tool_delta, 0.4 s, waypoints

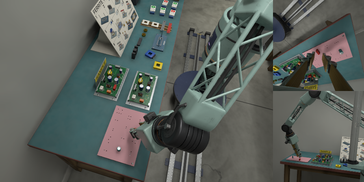R 62 704 271, -25 90 37, -81 1 -59, 36. Base. Camera 772, 6 84 55, 100 -7 0

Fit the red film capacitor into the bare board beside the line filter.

R497493503476502452500 B500500500
